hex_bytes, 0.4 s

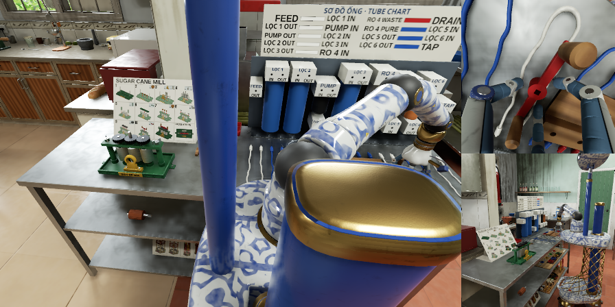R 676 621 684, 0 100 1, -98 0 17, 56, tips 0 -36 146, 31 19 147, -31 18 147. Base. Camera 649, 0 59 80, 100 0 0

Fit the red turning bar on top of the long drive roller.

7FC80A8397FA80D811A0B8008158017DB7E18018177F3800800800800
